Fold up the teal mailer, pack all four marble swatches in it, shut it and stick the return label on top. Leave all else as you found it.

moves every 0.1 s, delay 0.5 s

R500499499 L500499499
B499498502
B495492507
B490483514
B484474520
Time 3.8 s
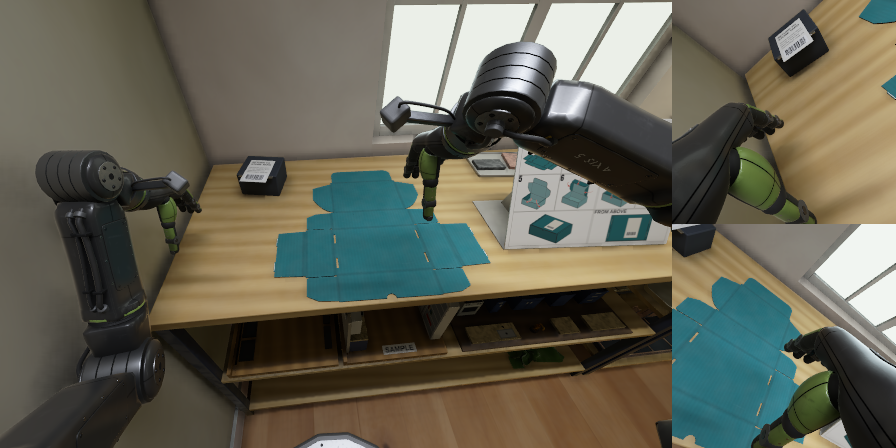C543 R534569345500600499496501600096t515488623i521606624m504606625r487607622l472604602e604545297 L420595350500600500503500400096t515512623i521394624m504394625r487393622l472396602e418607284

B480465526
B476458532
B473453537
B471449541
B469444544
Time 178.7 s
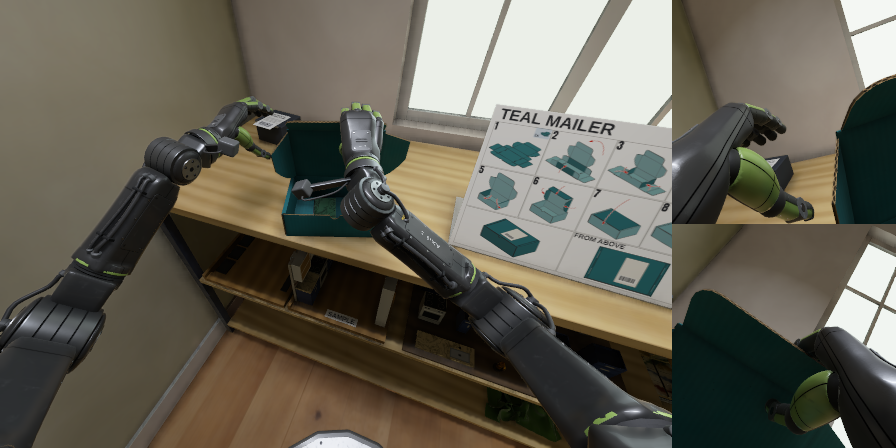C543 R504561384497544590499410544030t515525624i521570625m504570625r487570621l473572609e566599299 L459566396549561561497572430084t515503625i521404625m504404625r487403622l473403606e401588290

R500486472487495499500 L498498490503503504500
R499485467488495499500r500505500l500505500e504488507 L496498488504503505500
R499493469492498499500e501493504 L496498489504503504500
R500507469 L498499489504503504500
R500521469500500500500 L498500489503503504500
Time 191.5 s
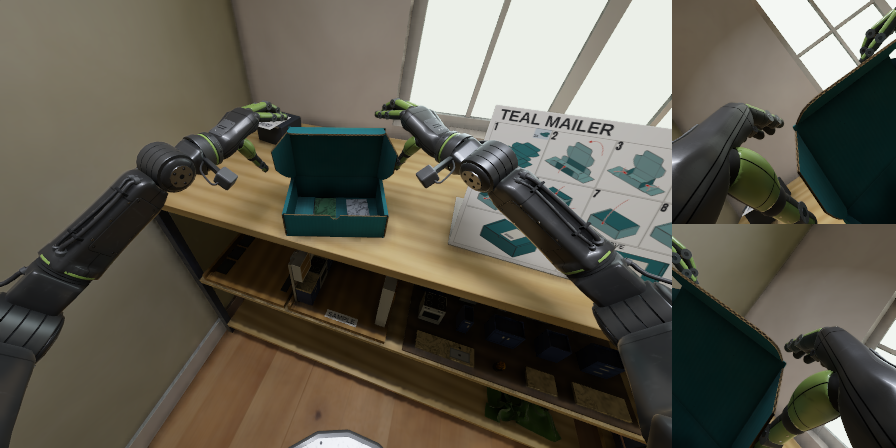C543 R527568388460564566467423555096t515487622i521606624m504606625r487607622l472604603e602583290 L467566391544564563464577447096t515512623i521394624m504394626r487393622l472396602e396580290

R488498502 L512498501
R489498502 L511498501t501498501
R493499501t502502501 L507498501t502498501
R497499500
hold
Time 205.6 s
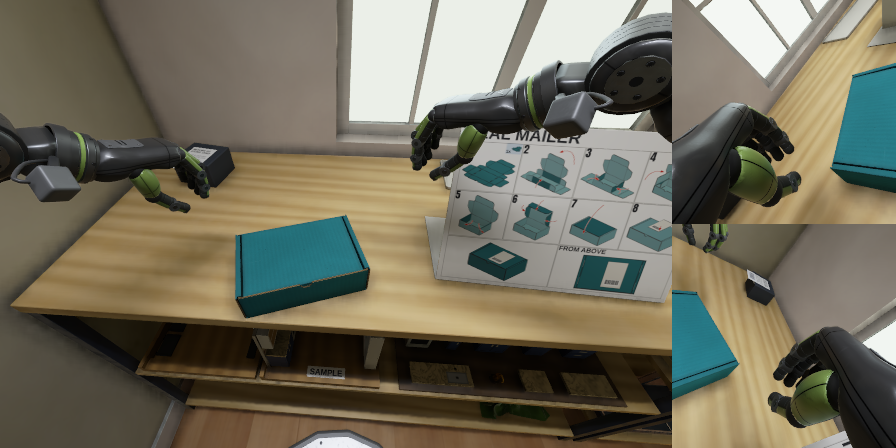C543 R534554341481597517427474564013t515533624i521561625m504561625r487562622l473564609e620538276 L436567342519594527444533424020t515471624i521435625m504435626r487435621l473433609e375578266

L477507533516494491500
L477507533516493491500
L477507533517493491500
L477508533517494492500
L479508531515494492500
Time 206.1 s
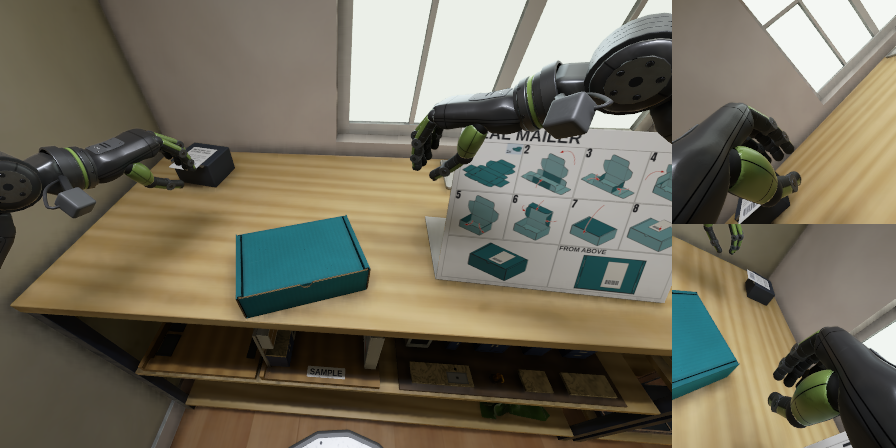C543 R534554341481597517427474564013t515533624i521561625m504561625r487562622l473564609e620538276 L425568360528580553458560432020t515471624i521435625m504435626r487435621l473433609e377587261

L488504519509496495500
L496500506
L499497499501499501500
hold
L501499498
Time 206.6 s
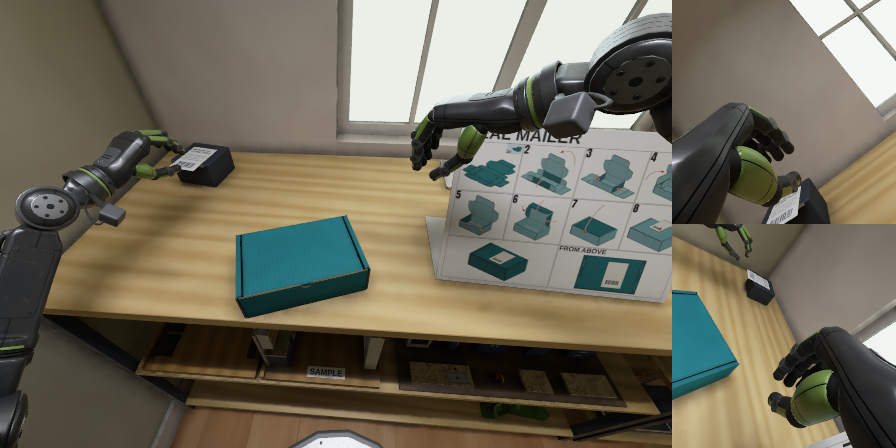C543 R534554341481597517427475564013t515533624i521561625m504561625r487562622l473564609e620538276 L412572379533555577477584450020t515471624i521435625m504435626r487435621l473433609e388600265

L499502500
L488514507
L476527514
L471535517
L471535518
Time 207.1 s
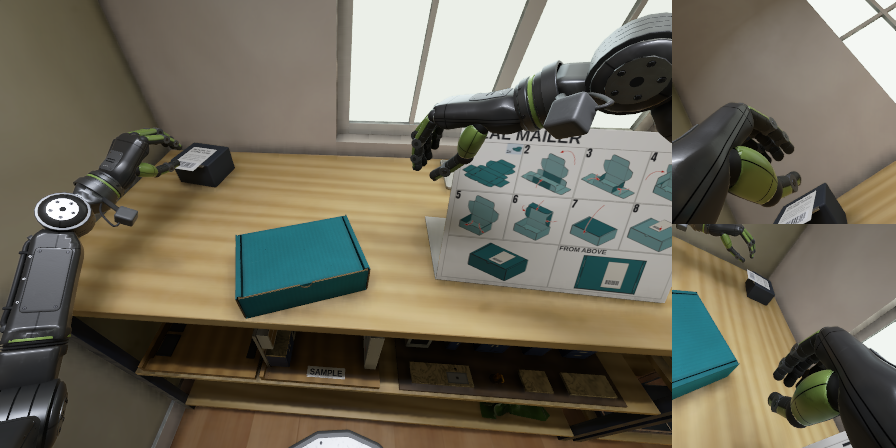C543 R534554340481597517427474564013t515533624i521561625m504561625r487562622l473564609e620538276 L409573385532547582483588456020t515471624i521435625m504435626r487435621l473433609e393603268

L480529525
L490522531t500495500i500505500m500506500r500505500l500505500
L499512529
L503504522t500495500i500505500m500506499r500505500l500505500
L503499511t500496500i500505500m500506499r500505500l500505500
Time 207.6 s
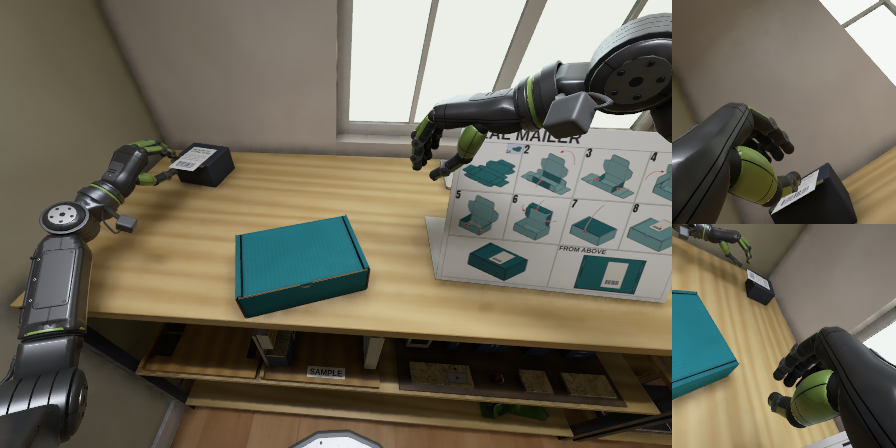C543 R534554341481597517427474564013t515533624i521561625m504561625r487562622l473564609e620538276 L400583390532547582483588456020t515471624i521435625m504435626r487435621l473433609e398604273

Lt500496500i500505500m500506500r500505500l500505500
Lt500496500i500505500r500505500l500505500
Lt500496500i500506500m500505500r500505500l500505500
Lt500499500i500504500m500501499r500506500l500505500
L500499499t501487495i499506497m500505497r500506500l500505500
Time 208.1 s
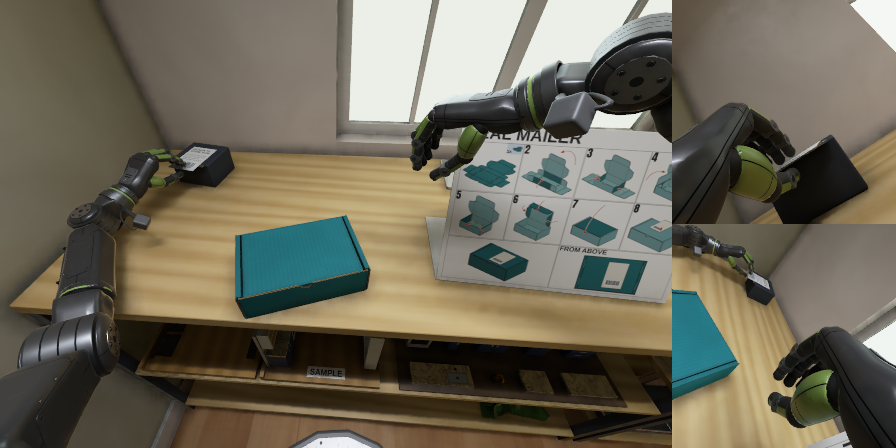C543 R534554340481597517427475564013t515533624i521561625m504561625r487562622l473564609e620538276 L396594404533546582483589457010t515466624i521440625m504441626r487440622l473438609e405594288

L499495496t503473488i499512494m501508496
L497488490t505465481i498518490m501511494r501506497
L494474480t505469483r502508496
L492459470i497519490m501513493r502508496l500502500
L493452469t504473486i495518491r501503499
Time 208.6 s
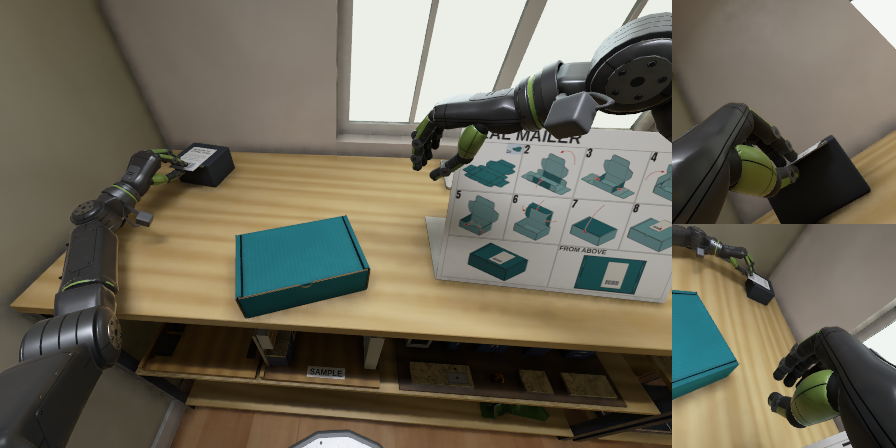C543 R534554340481597517427474564013t515533624i521561625m504561625r487562622l473564609e620538276 L396593405532547582483588457002t515463625i521447626m504446626r487448622l473447610e405594289

L495451472i496519491m500515493e474494480
L498452473m498515492e473491480
L502456474e476491481
L502473482
L501489493
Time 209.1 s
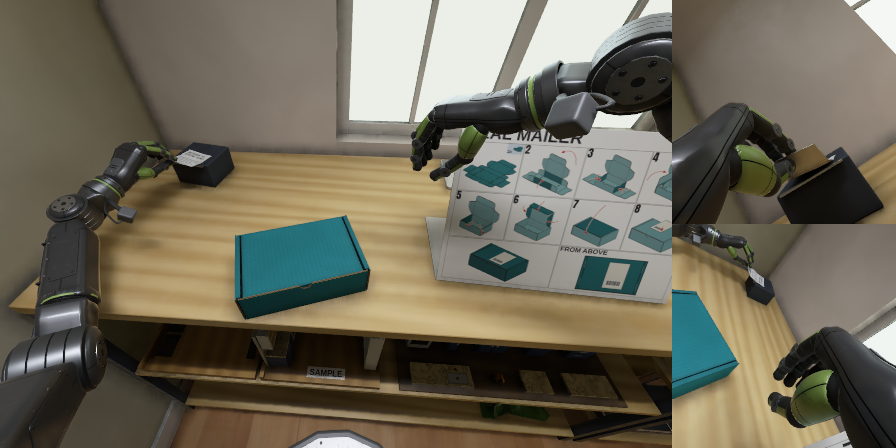C543 R534554340481597517427475564013t515533624i521561625m504561625r487562622l473564609e620538275 L394583398532547582483588456000t515456622i524447625m505446626r488455619l473450610e400597282

hold
Lt507474486i500520490r500501500
hold
hold
L500498498
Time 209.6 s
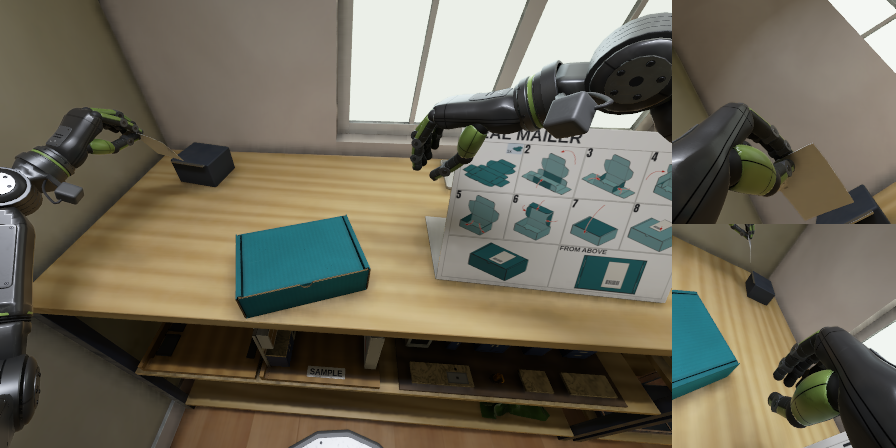C543 R534554341481597517427475564013t515533624i521561625m504561625r487562622l473564609e620538276 L393561385532547582482588456000t514456622i520447625m507447626r488455620l473451609e388594272

hold
L500498499
Lt507474487m498515491r500501500
hold
hold
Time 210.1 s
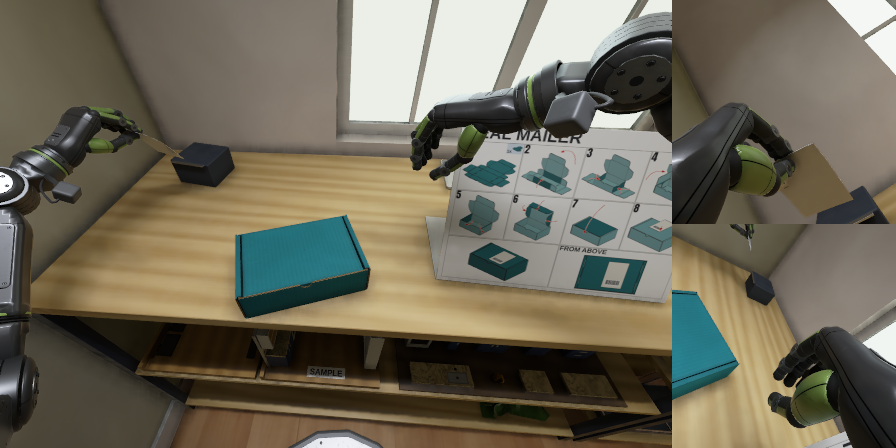C543 R534554340481597517427475564013t515533624i521561625m504561625r487562622l473564609e620538276 L393561385532547582483588456000t514456622i520447625m507447626r488456620l473451609e388594272

L501498499m497516490 B498497501
B494490505
B487479511
Lm501514492r500499500 B481467517
B475458521
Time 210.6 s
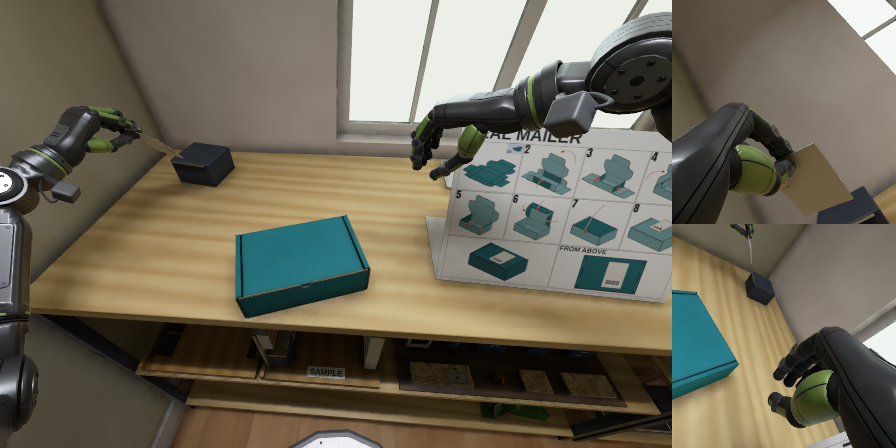C543 R534554340481597517427475564013t515533624i521561625m504561625r487562622l473564609e620538276 L393561385532547582483588456000t515456622i520447625m509447626r488457620l473451609e388594272

Lm503511494 B471451524
B469447526
B468445527
Lt506474487m500514492r500501500 B469447527
B471451525
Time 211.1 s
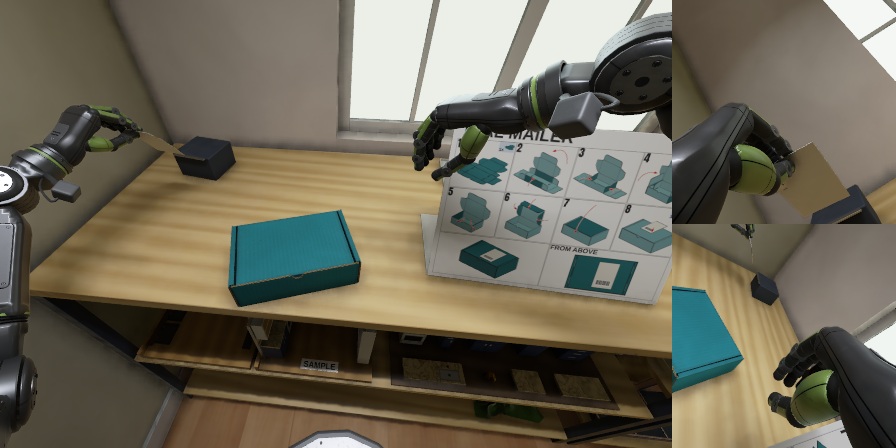C543 R535554340481597517427475564013t515533624i521561625m504561625r487562622l473564609e620539275 L394561385532547582483588456000t515456623i520447625m501448625r488457620l473451609e387594273

Lm499515491 B475457522
Lm497516490 B479465517
Lm499515491r500499500 B485475512
Lm501511493 B492486507
L496502501
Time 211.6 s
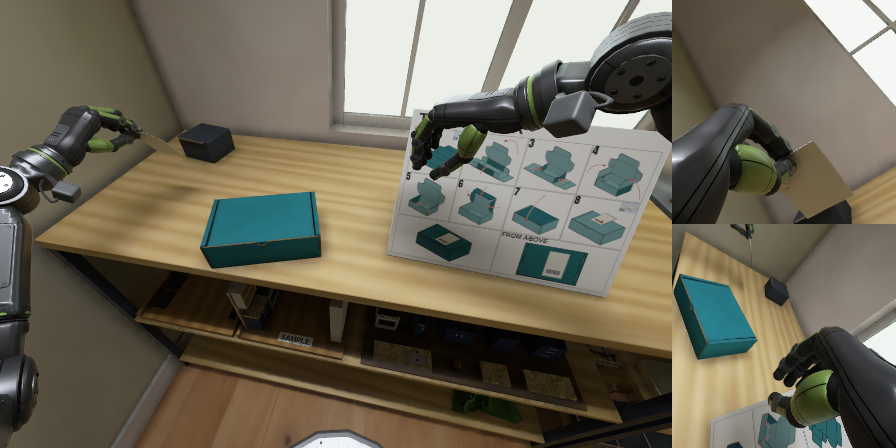C543 R534554341481597517427474564013t515533624i521561625m504561625r487562622l473564609e617538277 L393560385532547582483588456000t516456623i520447625m508448626r488456620l473451609e385594275

Lt505474486i499521489m503508495r500501500
hold
hold
Lt503475487m503511494r500499500
hold
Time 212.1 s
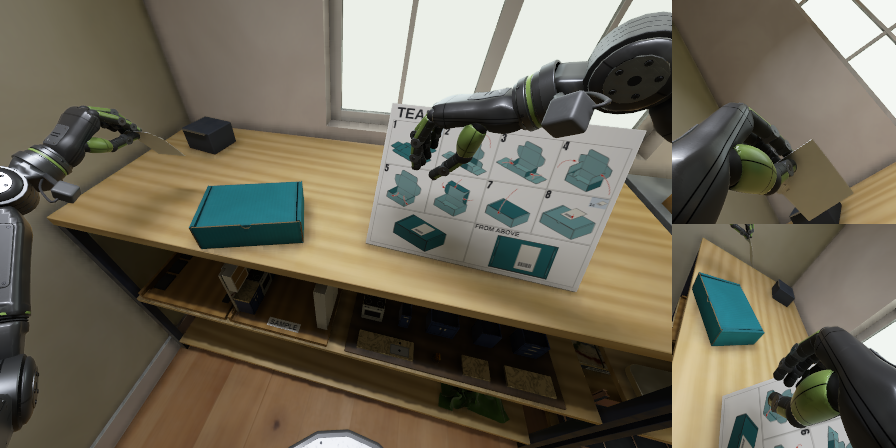C543 R534554341481597517427474564013t515533624i521561625m504561625r487562622l473564609e619538277 L392560385532547582483588456000t516456623i520447625m501449625r488456620l473451609e387594273

Lm501513493
Lt502476487m499514491r500501500
hold
hold
L521500493501496500500m501512493
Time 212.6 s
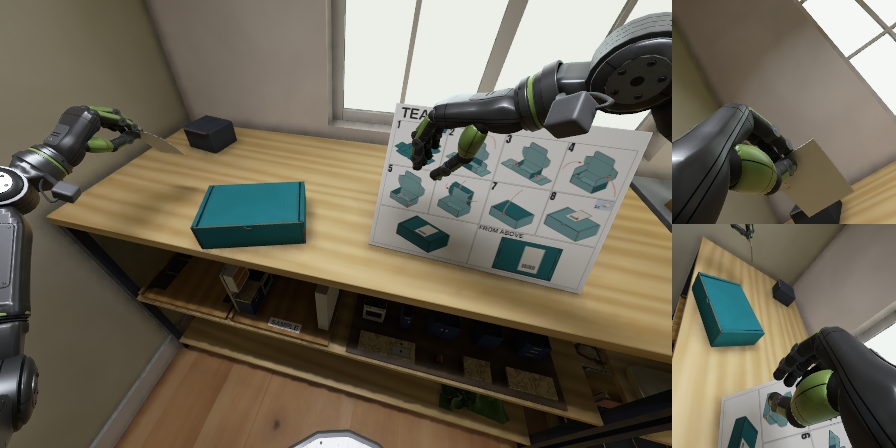C543 R534554340481597517427475564013t515533624i521561625m504561625r487562622l473564609e620538276 L393561385532547582483588456000t517456623i522446625m505448625r488457620l473451609e388594272

L540502487502493500500
L546502485503492499500m503511495r500499500
L544500486504493499500
L545502487504494499500e536535501
L546503487504493499500t501476488m500513492e558544508
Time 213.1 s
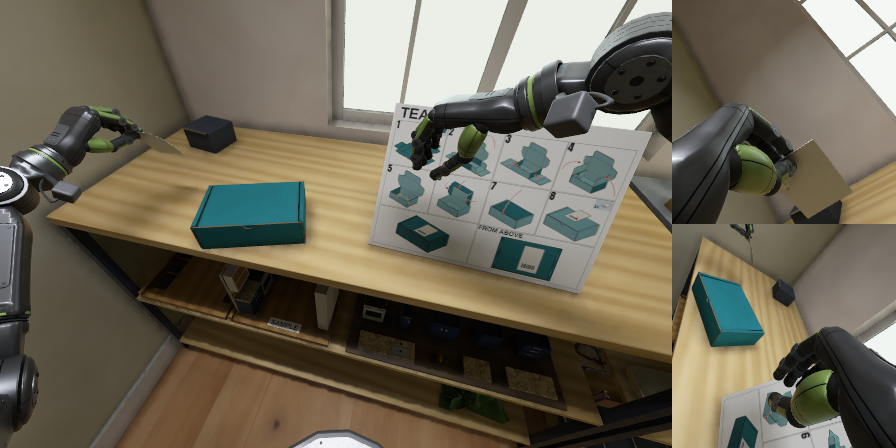C543 R534554340481597517427475564013t515533624i521561625m504561625r487562622l473564609e620538276 L393561385531547583483588456000t516456623i522447625m503448625r488457620l473451609e388594272

L547504486503491499500
L547504485503490500500
L546505484503492500500e562526497
L545508483m503511493r500501500e540517489
L544512482e524512485
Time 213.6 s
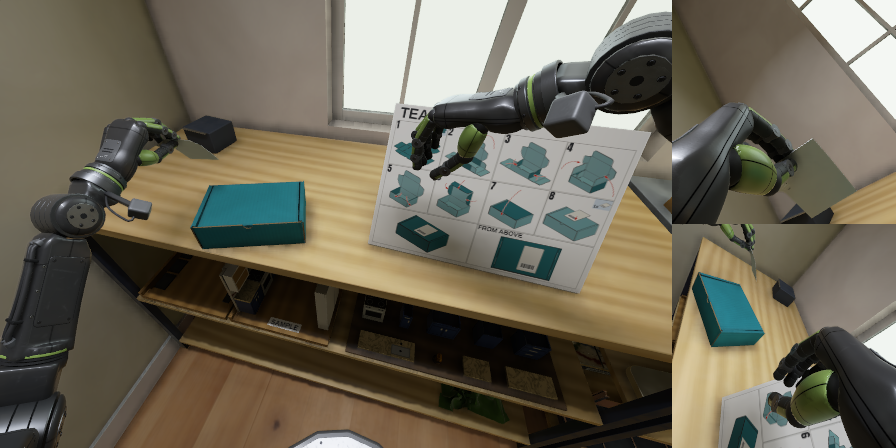C543 R534554341481597517427475564013t515533624i521561625m504561625r487562622l473564609e620538276 L417562378520542589490591460000t517456623i522447625m506448626r488456620l473451609e394605265

L542513482500500500500m501513492e518510482
L532511486t501476488m497515491e512507486
L515505493e505503493
L503501498500500500500m500513492r500499500e500501499
hold
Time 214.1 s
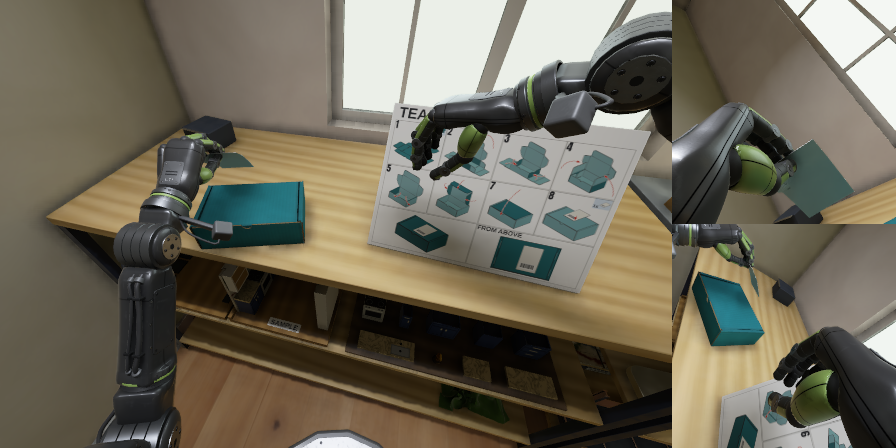C543 R534554341481597517427474564013t515533624i521561625m504561625r487562622l473564609e620538276 L444566369510537592496593463000t517456623i522447625m508448625r488457620l473451609e428624262

hold
Lm503511493
hold
hold
L498500499t500476488m497515491r500501500
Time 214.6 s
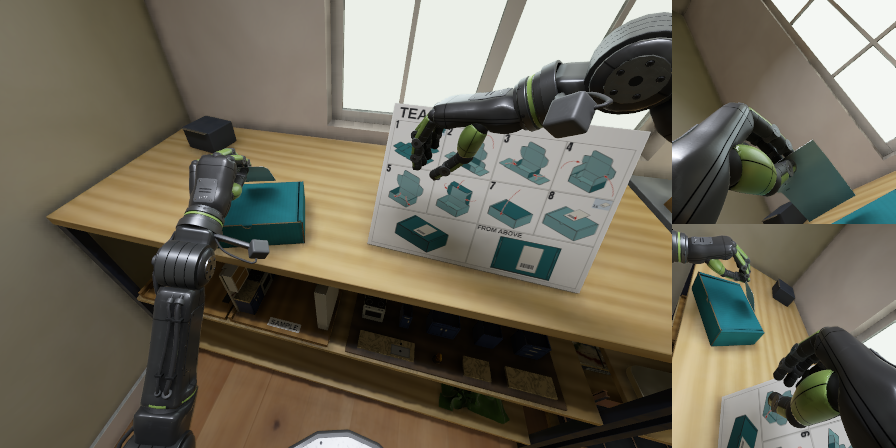C543 R534554341481597517427474564013t515533624i521561625m504561625r487562622l473564609e620538276 L453569365509537592496593463000t515457623i521447625m502449625r488456620l473451609e432626259

hold
hold
Lt502476488m501512492
Lm501511493r500499500
R496498500 Lt502481492i498516493m502509495
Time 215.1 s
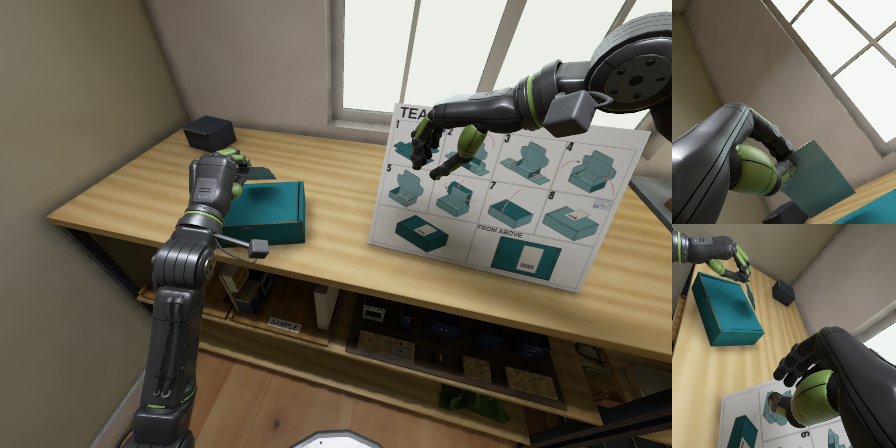C543 R534554341481597517427474564013t515533624i521561625m504561625r487562622l473564609e620538276 L452569365509537592496593463000t516457623i522447625m507448625r488456620l473451609e432626259

R479497508501498501500 Lt500494498i499506498m502503499r500499500
R461496517501496501500 L499500499t500501500i501499500m501499500l500499500
R452496521501495501500 L499505498t500503500i503498500m500496500r500497500l500496500
R451497522501495502500e468491535 L499510497t499505500i501495500m500495500r500495500l499495500e496502490
R453499521501495502500e467493531 L500512495t499509500i501493499m501491500r499485502l500488500e494502489
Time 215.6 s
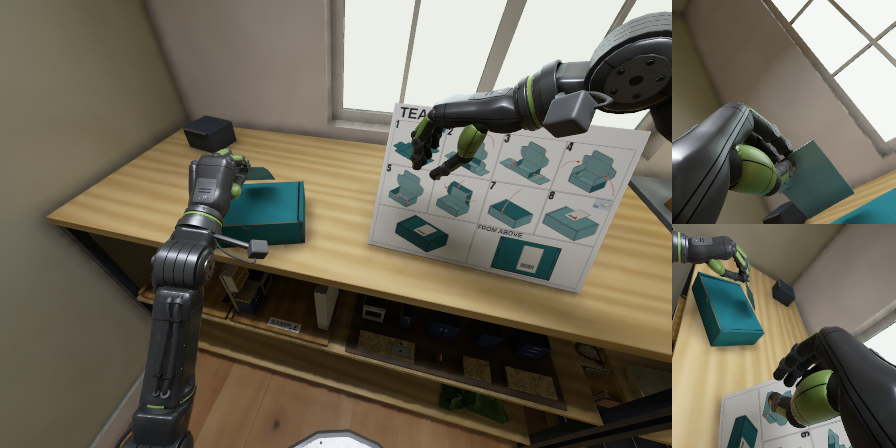C543 R534554341481597517427474564013t515533624i521561625m504561625r487562622l473564609e619538277 L452570365509537592496593463000t515457623i520447625m501449624r488456620l473451609e431626259

R453502520502495502500 L500511494t499510501i500495500m501493501r499487501l500489500e495503489
R454509519502495502500 L500512495t500509501i500498500r500491501e498503489
R456515519502495502500 L501512496t500507501m501499500r500496500
R457520518501495502500 L501513496t500504501
R457521518501495502500 L501511495t500502501r500498500
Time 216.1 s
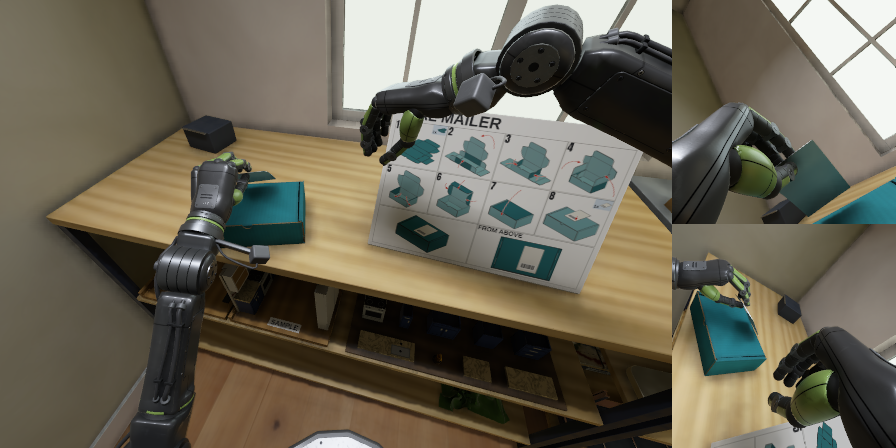C543 R511553352477596516423472557013t515533624i521561625m504561625r487562622l473564609e604534294 L453573364509537592496593463005t515462623i521441625m503443625r488449620l472445609e431627255

R457520518502495502500 L500511495t500500501
R457520518502496502500e460512517 L500512495t500498500
R457521518502496502500e459512514 L500512495t501497500
R460519517501496502500 L501511496
R476511510501497501500 L501507497t500497499
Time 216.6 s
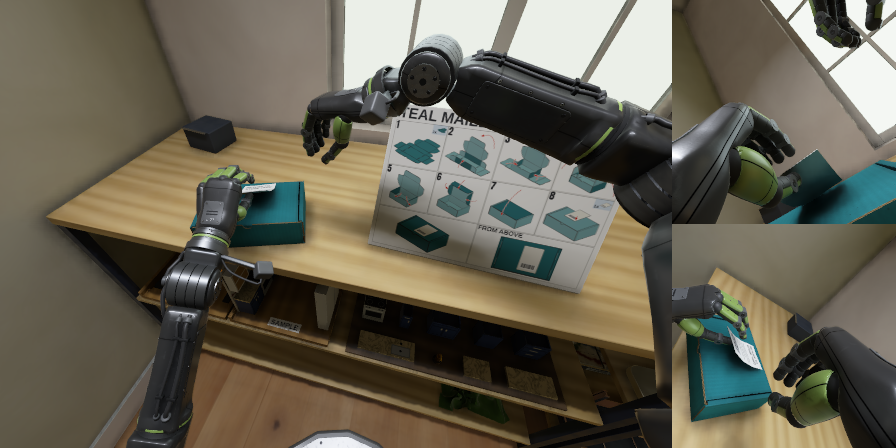C543 R486562363472595515418469548013t515533624i521561625m504561625r487562622l473564609e585538308 L453580362509537592496593463018t515473625i521439625m504439625r488439621l473437609e431628249

R493503503
hold
L501498499t500499500
hold
hold
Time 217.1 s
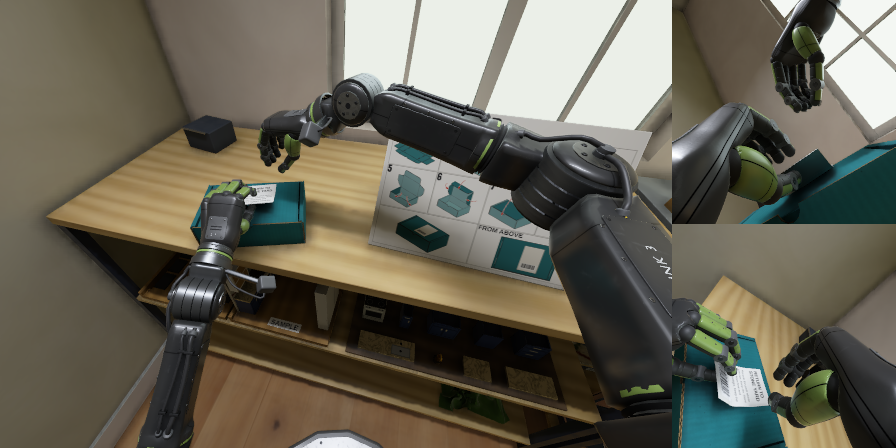C543 R466572372469594515416466541013t515533624i521561625m504561625r487562622l473564609e565545315 L453587360509537592497593463015t515470625i521439625m504439625r488439621l473437609e433629243

L500499500
L501499500
R502498499
hold
hold
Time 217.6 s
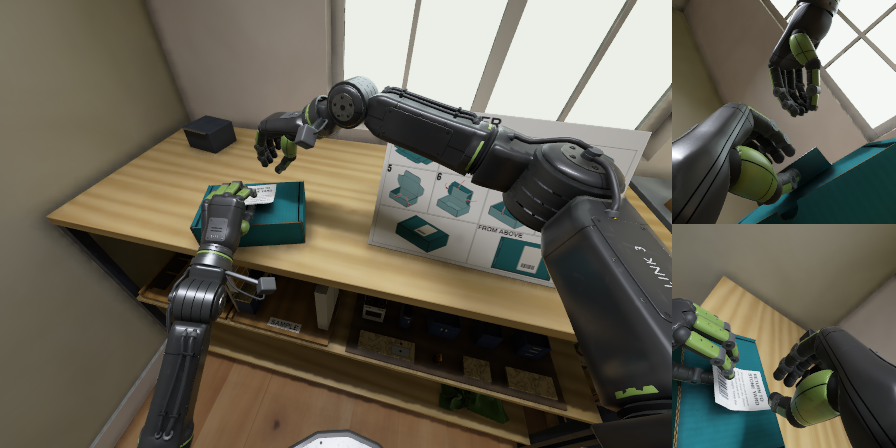C543 R466572372469594515416465541013t515533624i521561625m504561625r487562622l473564609e565545315 L453587360509537592496593463013t515468624i521439625m504439625r488439621l473437609e432629243

hold
R485514505 L501498494t500501501
R469529511500501500500 L501499489
R462536513 L500501492
R465534513500501500500 L499501497
R479527507
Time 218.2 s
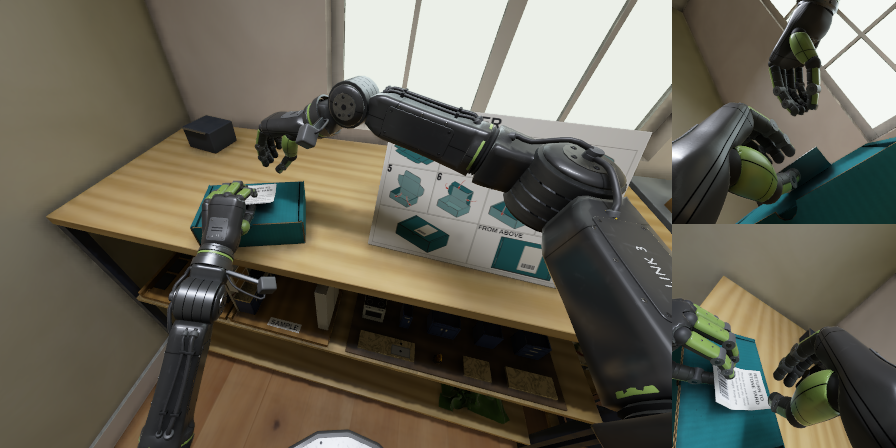C543 R466572372469594515416465541013t515533624i521561625m504561625r487562622l473564609e565545315 L453587360509537592496593463013t515468624i521439625m504439625r488439621l473437609e433629243

R494519500 L501500499
R502514498 Lt500499499
R502513497
R501511498t500498501
Rt500495502
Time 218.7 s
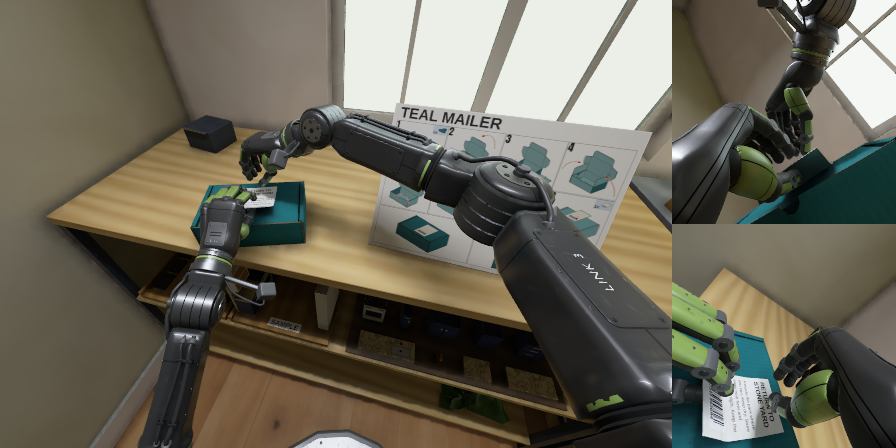C543 R452586377469594515416466542013t515533624i521561625m504561625r487562622l473564609e549553316 L454587358509537592497593463014t515469625i521439625m504439625r488439621l473437609e433630241

Rt500493502
Rt500491503 Lt501500500
R498509499t500490503
R498508499t500489503
R498507499t500488503 Lt501500500
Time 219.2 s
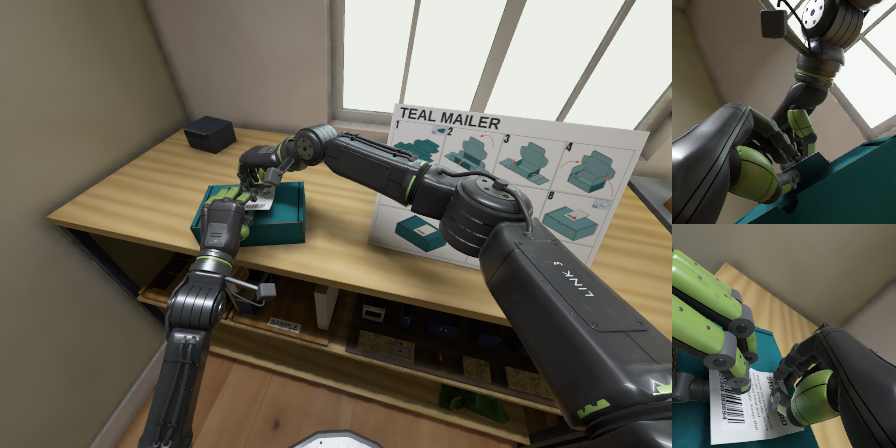C543 R451592378468594516416465542009t515538623i521561625m504561625r487562622l473564609e547557317 L453587358509537592496593463014t514468624i521439625m504439625r488439621l473437609e432630241

R499506499t500488503
Rt500487503
Rt501487503 L500499498
Rt501487502 L501499496
Rt501486502 L501499494
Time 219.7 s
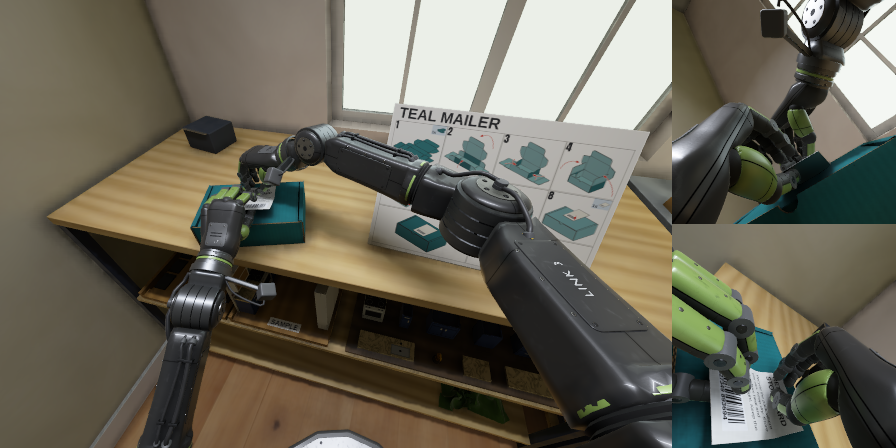C543 R451592378468594516416465542009t515537623i521561625m504561625r487562622l473564609e547557317 L453587358509537592496593463014t515468624i521439625m504439625r488439621l473437609e433630241

L501498492
Rt500486503 L501497488t501498499
Rt499486503 L501497485t501500499i500497500m500497500r500497500l500497500
L498494479t501513499i500485500m500486500r500489500l500489500
Rt493489502e501501499 L493488472t502525498i500478500m500477500r500483501l500480501
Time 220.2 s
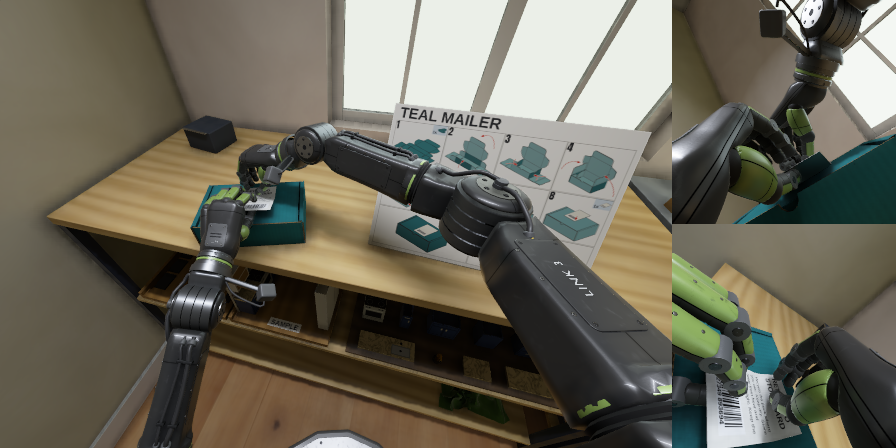C543 R450592378468594516416465542011t515535624i521561625m504561625r487562622l473564609e547557316 L454588357509538592496593463015t515469625i521439625m504439625r488439621l473437609e433630240

R502503499t490490501 L485480474t502525497i500481500l499481500
R502494497t489489501 L477473483t501520497m500490500r500487500l500488499
R501491488t490490501 L472471492t499504500
R502494477t495497500 L473470496t499494501
R503504478t501508499 L482478497t499491502
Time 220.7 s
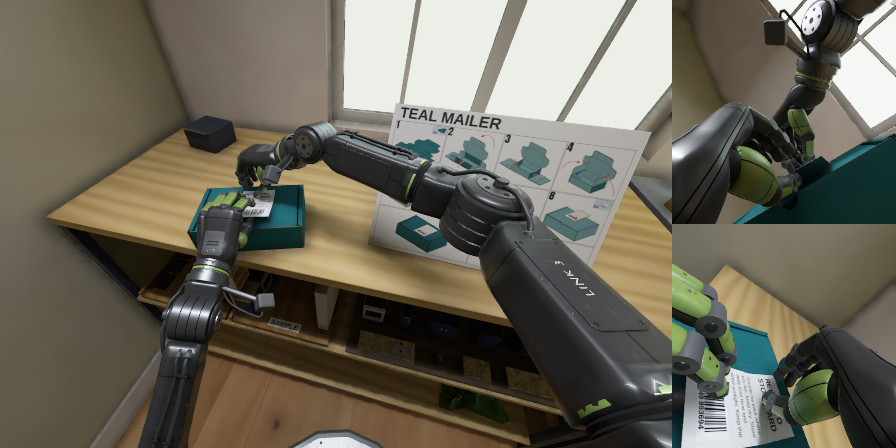C543 R450591377468594515416465542015t523531625i521561625m504561625r487562622l473564609e547556316 L453587351509537592496593463033t515478625i521430625m504430625r488431621l473429610e431630233

R502513488t504510499 L493489497
R501513497t504508499
Rt504504499
R499508500
Rt503497501
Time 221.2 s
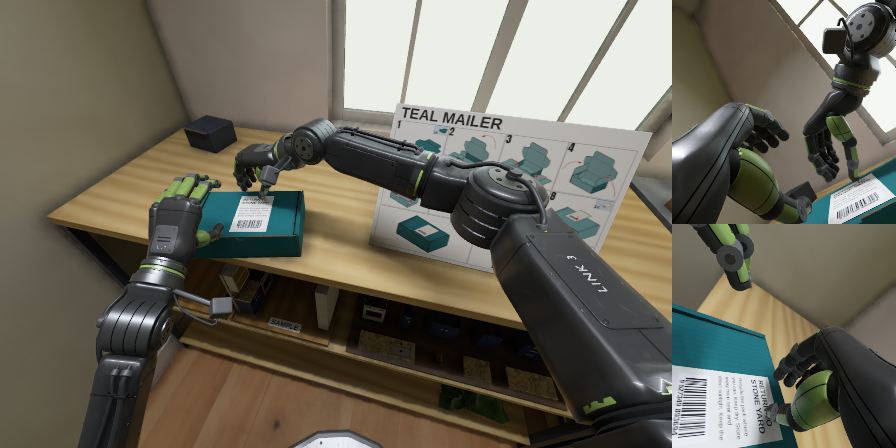C543 R451589371469594516416466542024t511522626i521561625m504561625r487562622l473564609e553553316 L440573344509537592496593463064t515495624i521416625m504416625r488415622l473413609e415625236

hold
Rt502494502
R500498498t502493502e500497500
R500489495t502491503e503489500
R501487486t501492502
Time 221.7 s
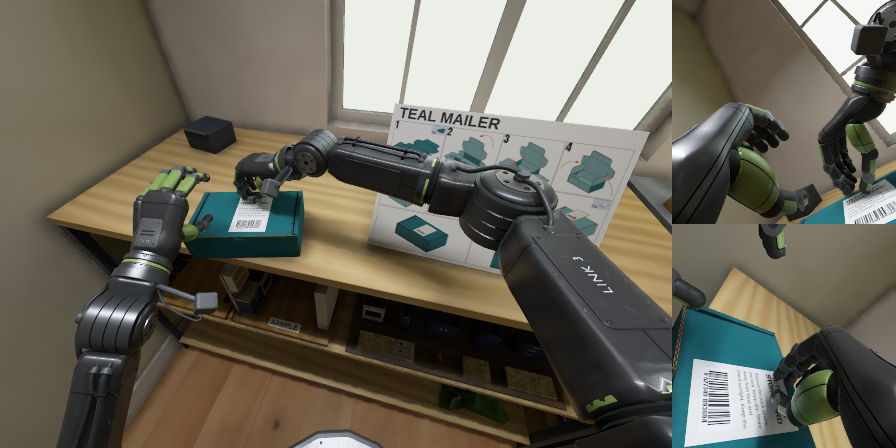C543 R451592370469594516416465542010t514537623i521561625m504561625r487562622l473564609e553554317 L439572344509537592496593463060t515491624i521416625m504416625r488415622l473413609e414625236

R502492475t499499500
R502503478t498502499
R502514490
R500514498t499502500
R500507499
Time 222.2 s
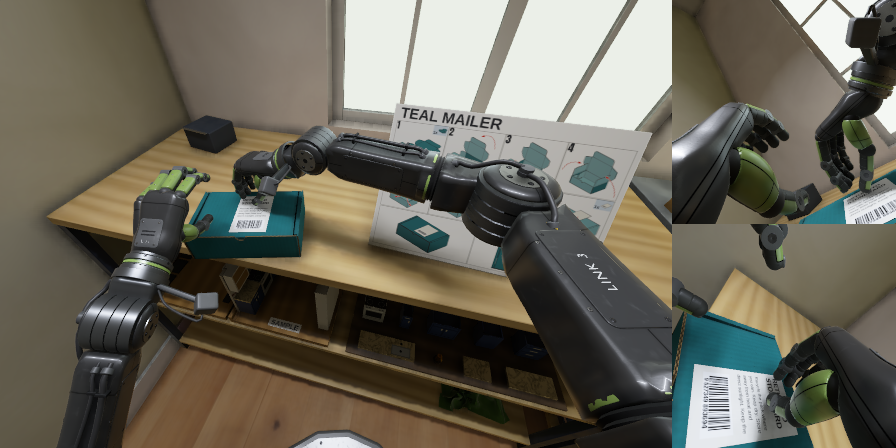C543 R451589367469594515416466542017t517530625i521561625m504561625r487562622l473564609e555551316 L439572344509538592497593463060t515491624i521416625m504416625r488415622l473413609e415625236

hold
Rt500495501
hold
Rt500494502
R500493500t500493502
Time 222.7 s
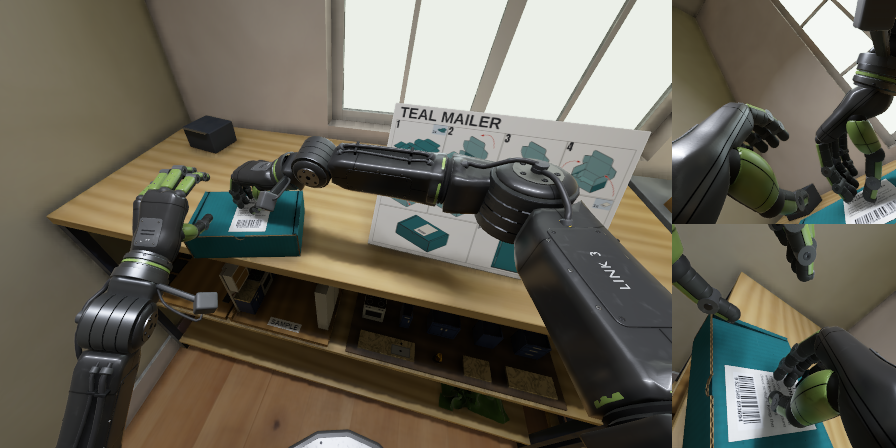C543 R451592362469594516416465542010t515536623i521561625m504561625r487562622l473564609e557551317 L439572344509537592496593463060t515491624i521416625m504416625r488415622l473413609e414625237

R501476500t500489502i500503500m500503500r500503500l500503500
R512462502t500480500i500515500m500514500r500513500l499515500e512481498
R530460503t500479499i500522500m500517500r500519500l499518501e526480496
R541462504m500515500l500515500e534486494
R543465504t500493500m500511500r500511500e532488493
R530474503t500498500l500505499
R512489501500499500500
